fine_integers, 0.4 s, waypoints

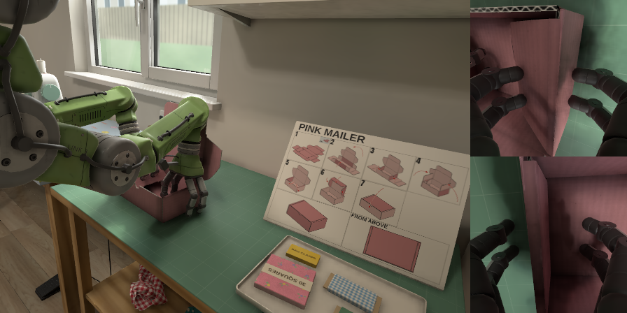R 459 -70 23, -15 -5 -99, -1 100 -5, 80, tips 19 -48 146, 18 48 147, -18 48 146, -18 -48 147. L 455 113 33, 1 -41 -91, -1 91 -41, 50, tips 19 32 131, 18 -34 131, -18 -34 131, -18 32 131. Base. Camera 9 -584 417, 75 57 -33, 63 -77 9
45899,-7037,2285,24,-29879,770,7957,1868,-4766,14636,1842,4791,14673,-1842,4836,14618,-1842,-4822,14682,45529,11290,3318,-127,30696,-6524,5004,1860,3169,13102,1842,-3435,13135,-1842,-3395,13110,-1842,3203,13100,0,0,0

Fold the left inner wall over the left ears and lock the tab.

45324,-7098,729,115,-30278,1218,7965,1866,-4744,14657,1842,4849,14680,-1842,6100,14710,-1842,-4781,14709,45577,11510,2197,-127,31098,-4367,4913,1860,3270,13201,1842,-3333,13127,-1842,-3205,13107,-1842,2601,13102,1,8,2
